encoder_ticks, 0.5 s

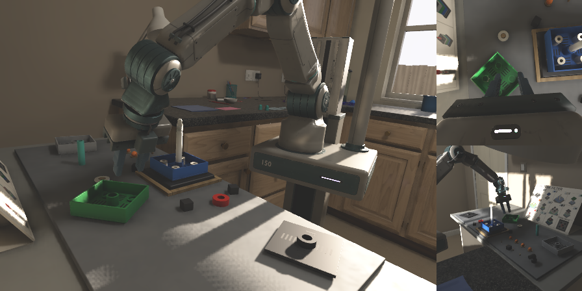R joints 3 44 -8 84 -26 58 -70, 618 -181 94, -12 -44 -89, -97 25 0, 37. Torso joints 475. Camera 965 258 295, -81 -53 -26, -56 83 7
2082,2545,1958,3003,1757,2713,1255,37,475

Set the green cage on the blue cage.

2074,2623,1952,2898,1746,2745,1261,37,475
